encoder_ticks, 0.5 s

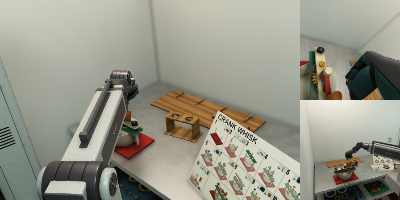R joints -49 97 13 7 -51 -12, 435 497 1072, 10 12 -99, 52 84 16, 0, tips 22 45 80, 18 50 119, 6 37 87, -9 31 78, -19 32 71. Torso joints 696. Base. Camera -44 -593 1701, 42 78 -47, 84 -53 -11
1491,3148,13,2131,1466,1917,0,22,45,80,18,50,119,6,37,87,-9,31,78,-19,32,71,696,0,0,2048

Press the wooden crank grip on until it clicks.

1569,3147,6,2412,1395,1527,0,21,45,80,18,49,119,7,36,87,-9,31,78,-20,32,71,696,0,0,2048
